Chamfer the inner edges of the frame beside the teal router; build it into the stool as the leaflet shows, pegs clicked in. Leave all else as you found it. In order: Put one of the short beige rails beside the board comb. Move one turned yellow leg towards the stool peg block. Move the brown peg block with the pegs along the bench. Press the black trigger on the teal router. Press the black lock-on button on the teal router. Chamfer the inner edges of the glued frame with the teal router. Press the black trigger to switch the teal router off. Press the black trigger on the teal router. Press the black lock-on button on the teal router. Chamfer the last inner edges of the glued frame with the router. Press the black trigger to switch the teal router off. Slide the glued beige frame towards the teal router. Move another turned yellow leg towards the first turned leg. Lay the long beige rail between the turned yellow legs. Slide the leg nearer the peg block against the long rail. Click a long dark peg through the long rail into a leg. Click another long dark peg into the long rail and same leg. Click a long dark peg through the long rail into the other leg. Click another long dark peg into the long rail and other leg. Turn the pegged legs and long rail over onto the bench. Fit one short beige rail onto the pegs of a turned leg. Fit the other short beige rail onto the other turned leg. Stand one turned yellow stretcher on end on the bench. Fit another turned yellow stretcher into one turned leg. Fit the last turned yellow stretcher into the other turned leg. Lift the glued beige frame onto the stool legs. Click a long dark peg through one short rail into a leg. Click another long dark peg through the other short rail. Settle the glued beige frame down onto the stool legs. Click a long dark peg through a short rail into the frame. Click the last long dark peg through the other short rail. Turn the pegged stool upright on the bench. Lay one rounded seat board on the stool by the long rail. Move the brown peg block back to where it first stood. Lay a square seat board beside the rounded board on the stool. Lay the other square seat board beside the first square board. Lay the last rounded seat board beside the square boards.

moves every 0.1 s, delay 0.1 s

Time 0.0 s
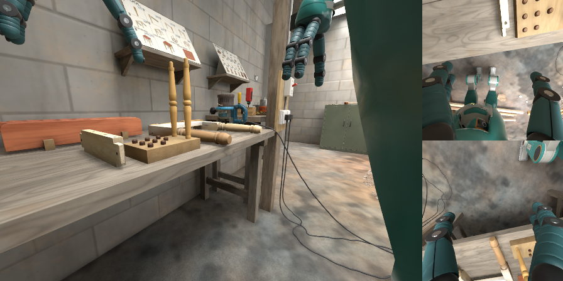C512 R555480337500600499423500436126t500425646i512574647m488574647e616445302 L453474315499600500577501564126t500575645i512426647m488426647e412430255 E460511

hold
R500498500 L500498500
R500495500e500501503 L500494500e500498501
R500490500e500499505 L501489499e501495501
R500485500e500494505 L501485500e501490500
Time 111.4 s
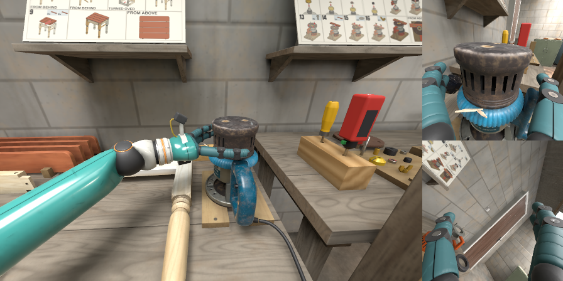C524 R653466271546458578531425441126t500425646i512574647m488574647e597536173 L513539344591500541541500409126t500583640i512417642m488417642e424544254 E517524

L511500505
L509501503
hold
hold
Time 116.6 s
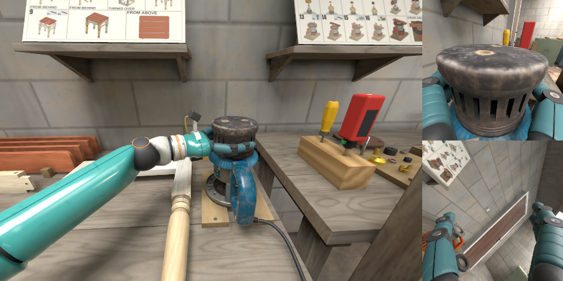C524 R653466271546458578531425441126t500425646i512574647m488574647e597536173 L519538346591501542542500409101t500558646i512441647m488441647e427544258 E517524

L499487501
L499484501
L498481501
L499480501
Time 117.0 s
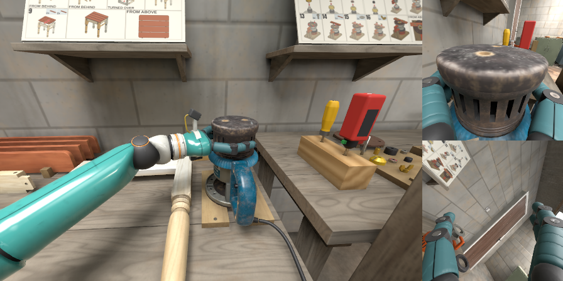C524 R653466271546458578531425441126t500425646i512574647m488574647e597536173 L519538346591502542542500409101t500558646i512441647m488441647e426543258 E517524

L500480501
L501480501
hold
L501482500
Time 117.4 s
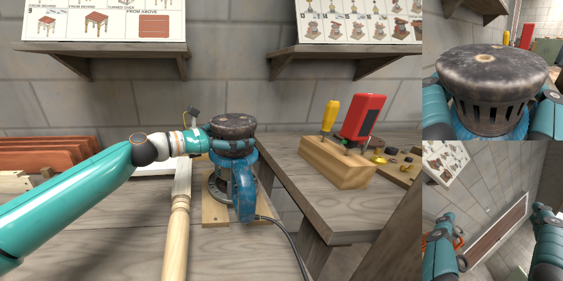C524 R653465271546458578531425441126t500425646i512574647m488574647e597536173 L518536346591501541541501409100t500558646i512441646m488440647e426543258 E517524

hold
hold
hold
hold
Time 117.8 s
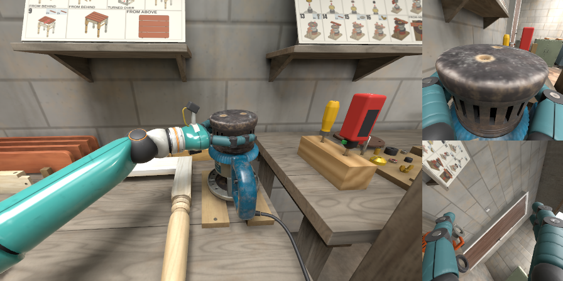C524 R653466271546458578531425441126t500425646i512574647m488574647e597536173 L518534346591500542542501409100t500558646i512441646m488440647e425543259 E517524

hold
L501487499
L501484499
L501481499
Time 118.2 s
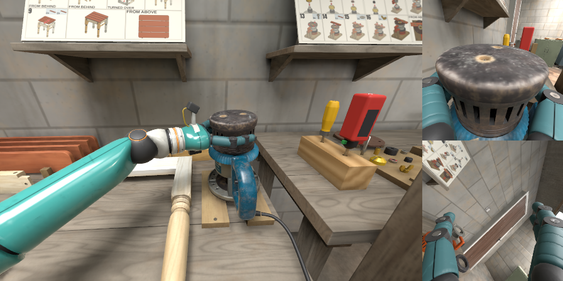C524 R653466271546458578531425441126t500425646i512574647m488574647e597536173 L518534346591500542542500409100t500558646i512441646m488440647e425543259 E517524

L501480499
L502479499
L502479499
L501479499
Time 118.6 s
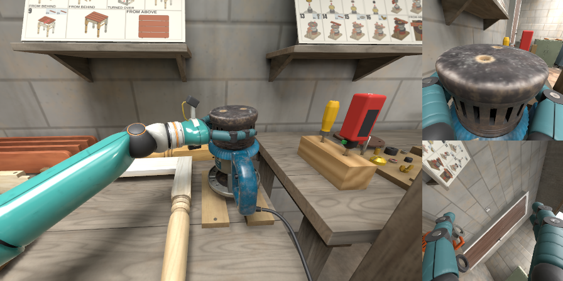C524 R653466271546458578531425441126t500425646i512574647m488574647e597536173 L518530346591500542542500409100t500558646i512441646m488440647e424542260 E517524

L500479499
L501478499
L501478499
L501478499
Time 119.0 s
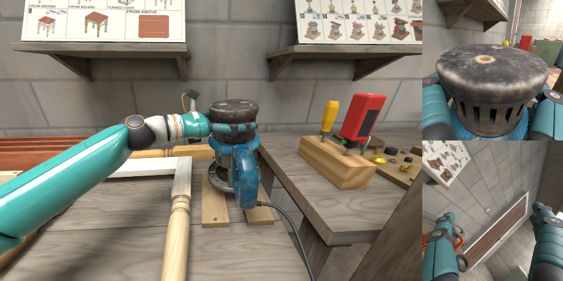C524 R653466271546458578531425442126t500425646i512574647m488574647e597536173 L518526346591500542541500409100t500558646i512441646m488440647e423541262 E517524

L500478499
L501477499
L501478499
L501480499
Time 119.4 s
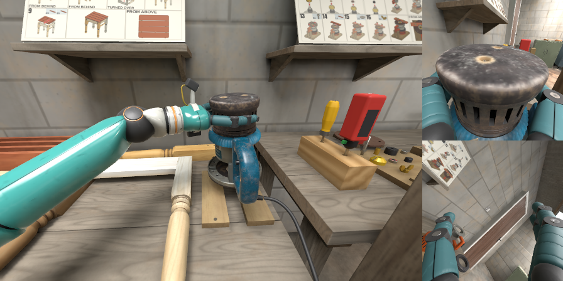C524 R653466271546458578531425442126t500425646i512574647m488574647e597536173 L518521346591500541541501409100t500558646i512441646m488440647e422540263 E517524

L500482499
L500484499
hold
hold
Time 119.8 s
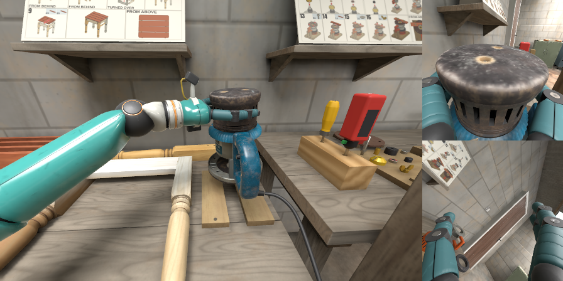C524 R653466271546458578531425442126t500425646i512574647m488574647e597536173 L518519346591500541541501409100t500558646i512441646m488440647e422539264 E517524

hold
hold
L500487499
L500485498
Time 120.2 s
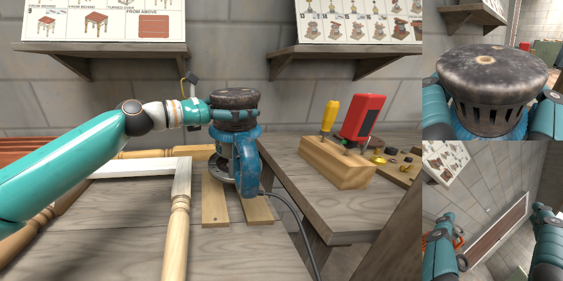C524 R653466271546458578531425442126t500425646i512574647m488574647e597536173 L518519346591500541541501409100t500558646i512441646m488440647e422539264 E517524

L500483498
L500483499499499499500
L500485499
hold
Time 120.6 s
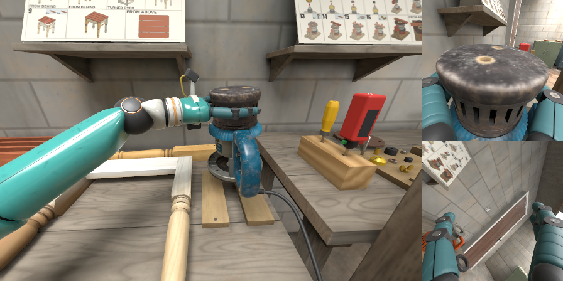C524 R653466271546458578531425442126t500425646i512574647m488574647e597536173 L518517346591500542542500409100t500558646i512441646m488440647e422539265 E517524

hold
hold
hold
hold
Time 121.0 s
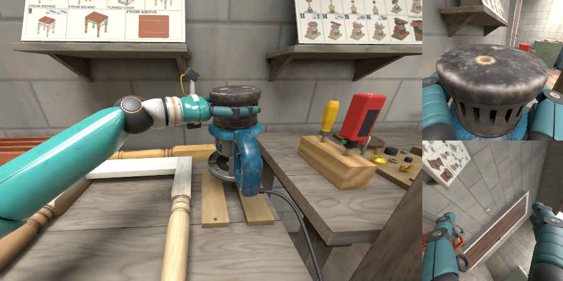C524 R653466271546458578531425442126t500425646i512574647m488574647e597536173 L518517346591500542542500409100t500558646i512441646m488440647e422539265 E517524

L495487499
L489487499
L484487500499499500500
L481488500499498500500
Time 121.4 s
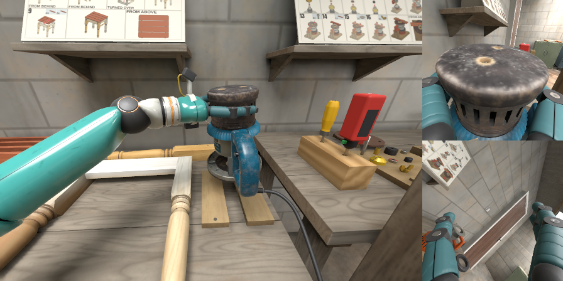C524 R653466271546458578531425442126t500425646i512574647m488574647e597536173 L516517346591500542542500409100t500558646i512441646m488440647e420539264 E517524

L480487500499498499500
L479488500
L480487500500499499500
L480488499499498499500
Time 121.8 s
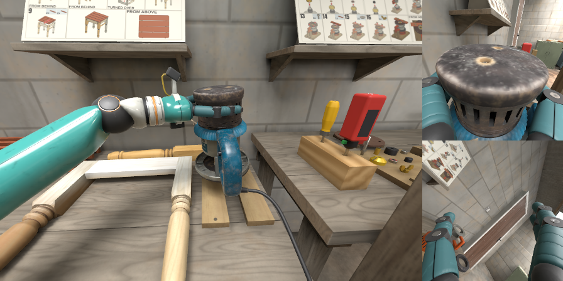C524 R653466271546458578531425442126t500425646i512574647m488574647e597536173 L507517347590501544544499410100t500558646i512441646m488440647e415539262 E517524

L480488499
L480487499499499499500
L479487500499498499500
L479488500
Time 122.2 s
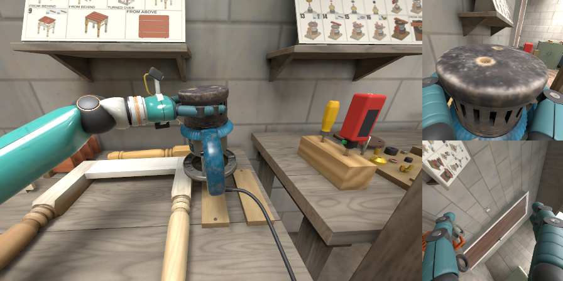C524 R653466271546458578531425442126t500425646i512574647m488574647e597536173 L499517347589501546546499411100t500558646i512441646m488440647e410538258 E517524

L479489500
L480488500499499499500
L480488500499498499500
L480488499499498500500
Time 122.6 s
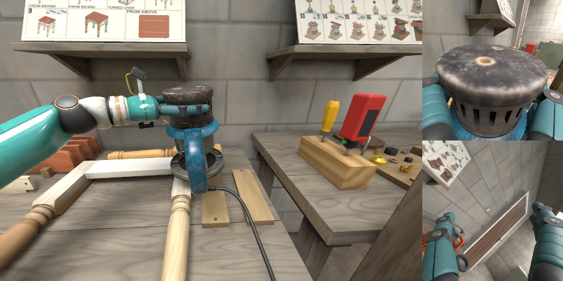C524 R653466271546458578531425442126t500425646i512574647m488574647e597536173 L490517347588501547547498412100t500558646i512441646m488440647e405537255 E517524

L480488499499498500500
L480488500
L480489500499499499500
L480489500499498499500
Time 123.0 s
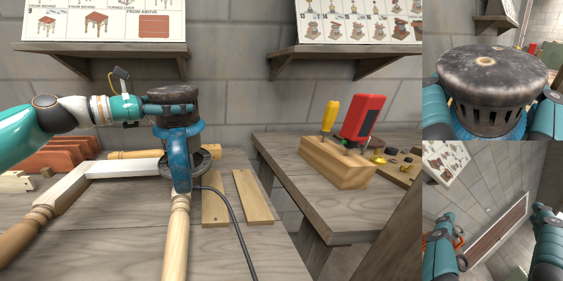C524 R653466271546458578531425442126t500425646i512574647m488574647e597536173 L481517347587502549549498413100t500558646i512441646m488440647e401537252 E517524

L480489499
L479488499499499499500
L479489500
L480489500499498500500
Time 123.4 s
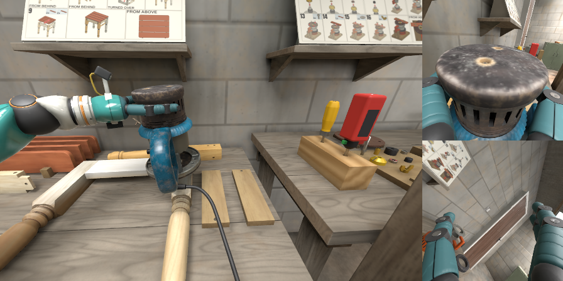C524 R653466271546458578531425442126t500425646i512574647m488574647e597536173 L472517348586501551551497414100t500558646i512441646m488440647e398536249 E517524

L480489500498498500500
L480488499
L480488499499499499500
L480489499499498499500
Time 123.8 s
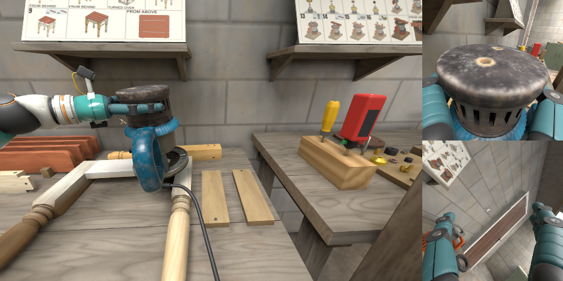C524 R653466271546458578531425442126t500425646i512574647m488574647e597536173 L463517348585502553553497415100t500558646i512441646m488440647e395535247 E517524

L479490500
L480489500499499499500
L480489500
L480489499498499500500
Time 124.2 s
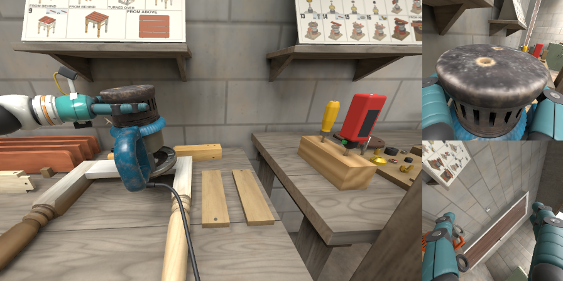C524 R653466271546458578531425442126t500425646i512574647m488574647e597536173 L454517349584502555555496416100t500558646i512441646m488440647e393534245 E517524

L480489499498498500500
L480489499499498499500
L480489499
L480489500499499499500
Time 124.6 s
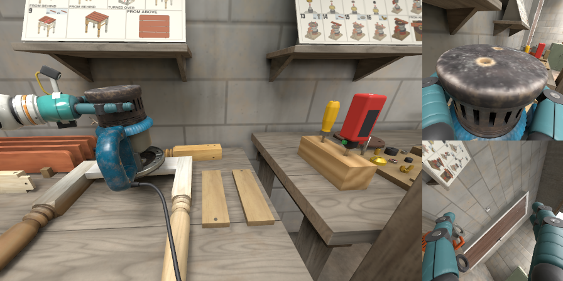C524 R653466271546458578531425442126t500425646i512574647m488574647e597536173 L445517349582503557557496418100t500558646i512441646m488440647e391533243 E517524

L480489500498498499500
L479489499
L480489499499499500500
L480489499499499500500
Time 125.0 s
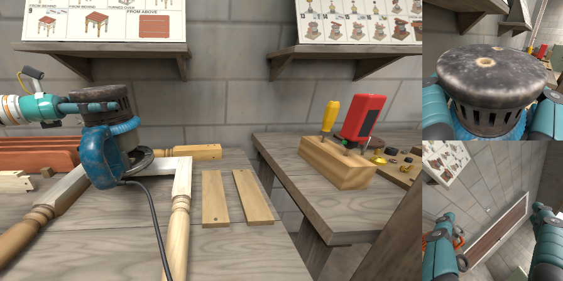C524 R653466271546458578531425442126t500425646i512574647m488574647e597536173 L436517349581503558558495419100t500558646i512441646m488440647e389532242 E517524

L480488500499498499500e491492499
L480489500e491493499
L479489499498499499500e491492500
L479489499498499500500e491492500
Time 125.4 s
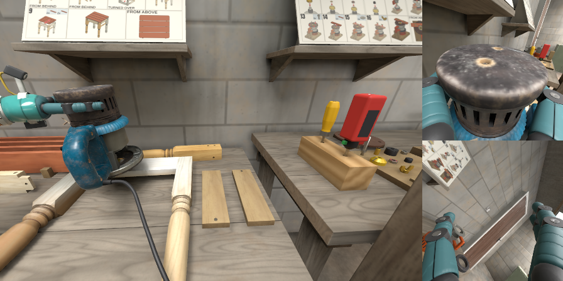C524 R653466271546458578531425442126t500425646i512574647m488574647e597536173 L427517350580503560560495420100t500558646i512441646m488440647e387530241 E517524

L479488499499499500500e491492500
L480489499499499499500e491492501
L480489499499499499500e492492501
L481488500499499500500e492492501
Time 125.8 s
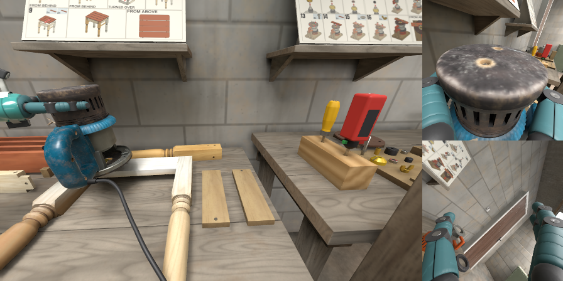C524 R653466271546458578531425442126t500425646i512574647m488574647e597536173 L418517350579504561562494421100t500558646i512441646m488439647e385528241 E517524

L483490500499499500500e492492501
L486492499499499499500e494493501
L489494499499499499500e496495501
L493498499e497497501
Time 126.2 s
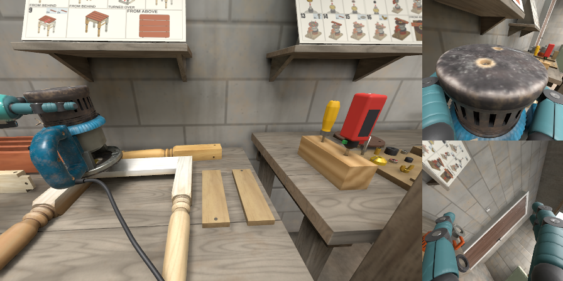C524 R653466271546458578531425442126t500425646i512574647m488574647e597536173 L410518350578504563563494423100t500558646i512441646m488439647e384527241 E517524

L497500498e498499501
L499496498e499498501
L500491499e497497501
Le496496501
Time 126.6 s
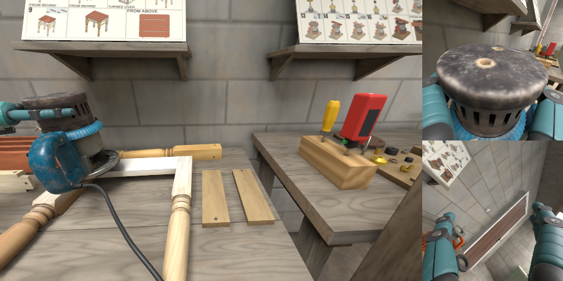C524 R653466271546458578531425442126t500425646i512574647m488574647e597536173 L408521350577504563564493423100t500558646i512441646m488439647e385528241 E517524

hold
hold
hold
hold
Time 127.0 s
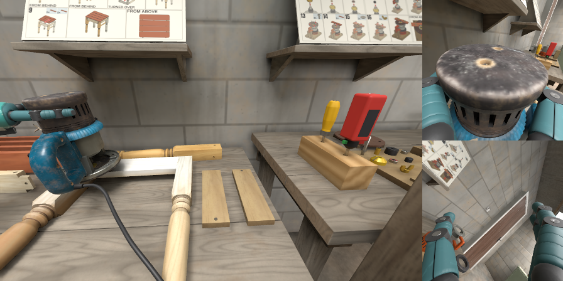C524 R653466271546458578531425442126t500425646i512574647m488574647e597536173 L408521350577504564564494423100t500558646i512441646m488439647e385528242 E517524

hold
hold
hold
hold
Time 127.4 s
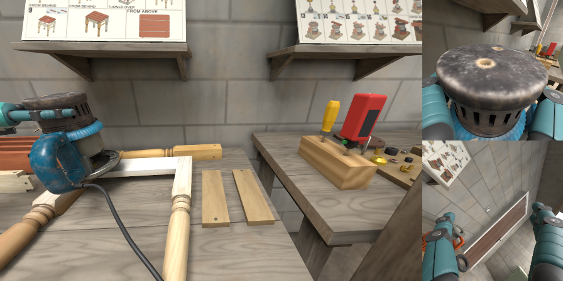C524 R653466271546458578531425442126t500425646i512574647m488574647e597536173 L408521350577504564564493423100t500558646i512441646m488439647e385528242 E517524

hold
hold
hold
E509499
